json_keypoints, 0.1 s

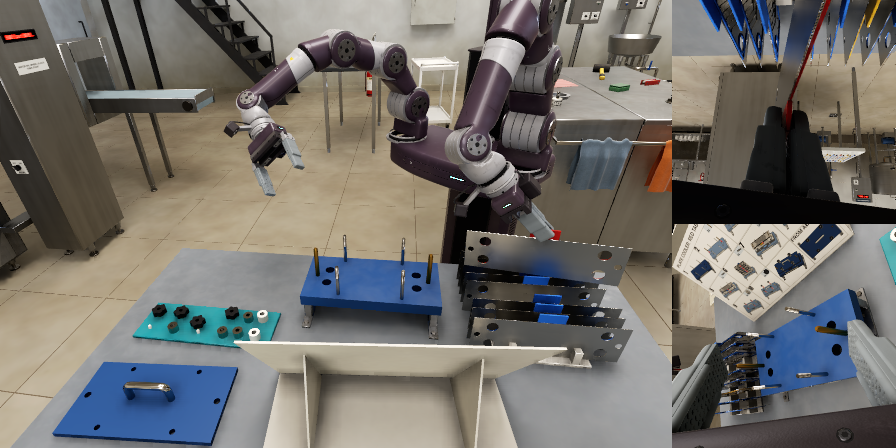R 595 -101 298, 21 81 -54, 46 -57 -68, 93. L 326 372 248, -38 59 -71, -88 -46 9, 7. Base. Camera 1003 587 651, -54 -66 -52, -76 65 -4
{"right": {"points": [569.1, -198.7, 362.7, 568.3, -68.6, 336.3, 620.7, -133.4, 259.2]}, "left": {"points": [372.3, 301.2, 333.6, 314.6, 365.9, 249.5, 338.2, 378.3, 247.2]}, "base": [0.0, 0.0, 0.000]}

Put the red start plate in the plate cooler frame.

{"right": {"points": [569.5, -199.1, 362.3, 568.6, -68.8, 336.3, 621.1, -133.9, 258.8]}, "left": {"points": [377.1, 261.9, 330.2, 331.4, 347.4, 258.9, 350.4, 351.8, 254.7]}, "base": [0.0, 0.1, 0.000]}
